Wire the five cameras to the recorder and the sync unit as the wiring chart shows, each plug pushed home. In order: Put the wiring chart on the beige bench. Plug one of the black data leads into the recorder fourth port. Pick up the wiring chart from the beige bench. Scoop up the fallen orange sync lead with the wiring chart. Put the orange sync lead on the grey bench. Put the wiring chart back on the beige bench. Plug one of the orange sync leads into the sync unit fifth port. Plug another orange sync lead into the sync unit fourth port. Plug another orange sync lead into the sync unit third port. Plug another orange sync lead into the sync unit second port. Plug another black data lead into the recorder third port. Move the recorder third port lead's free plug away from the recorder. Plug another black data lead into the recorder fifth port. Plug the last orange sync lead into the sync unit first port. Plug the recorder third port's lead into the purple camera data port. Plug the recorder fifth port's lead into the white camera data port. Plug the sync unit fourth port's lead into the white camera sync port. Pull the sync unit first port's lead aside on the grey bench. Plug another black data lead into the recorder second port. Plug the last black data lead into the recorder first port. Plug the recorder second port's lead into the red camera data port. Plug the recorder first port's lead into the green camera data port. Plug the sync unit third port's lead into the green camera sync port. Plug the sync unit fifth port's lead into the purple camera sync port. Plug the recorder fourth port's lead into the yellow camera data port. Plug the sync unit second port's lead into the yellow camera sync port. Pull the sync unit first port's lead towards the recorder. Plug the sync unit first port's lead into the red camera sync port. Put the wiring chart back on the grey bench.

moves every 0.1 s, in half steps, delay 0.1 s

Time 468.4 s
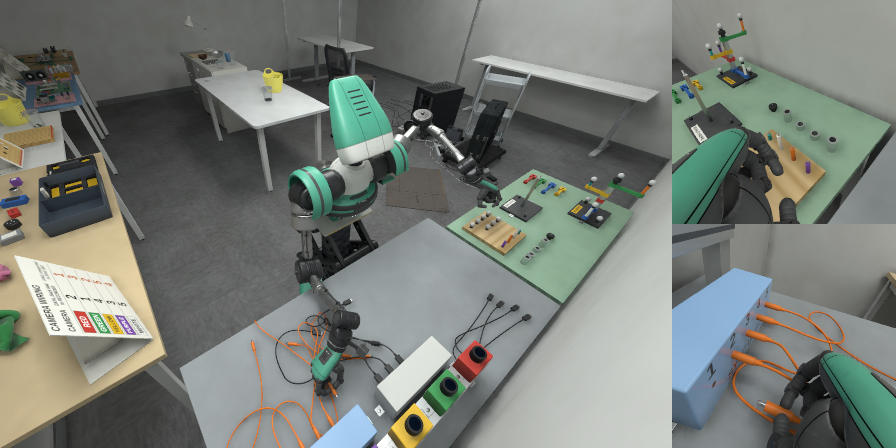C542 R501734320521592466415500447000t519534606i519555608m507545562r490543556l478542551e479722422 L671691484511587451402500479014t517473607i517432608m506457574r490460566l479461559e607637580

hold
hold
hold
hold
hold
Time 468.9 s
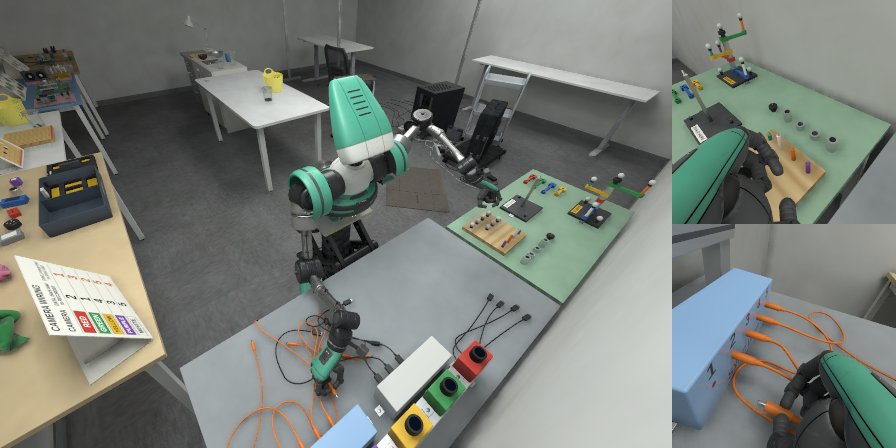C542 R501734320521592466415500447000t519534607i519554608m507545562r490543556l478542551e479722422 L671691484511587451402500479014t517473607i517432608m506457574r490460566l479461559e607637580

hold
hold
hold
hold
hold
